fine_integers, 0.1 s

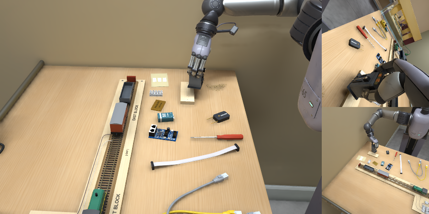R 318 -333 89, 17 -3 -98, 23 97 1, 33, tips 12 14 105, 18 59 105, 3 59 105, -11 58 102. Camera 406 530 581, 3 -81 -59, -100 -3 0
31781,-33315,8887,3427,29473,-210,3262,1240,1355,10453,1781,5893,10518,306,5862,10504,-1076,5816,10229

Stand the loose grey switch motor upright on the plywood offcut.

33413,-31610,8633,976,29648,21,1765,1170,3101,10146,1762,5044,10327,326,5289,10325,-1052,5529,10151
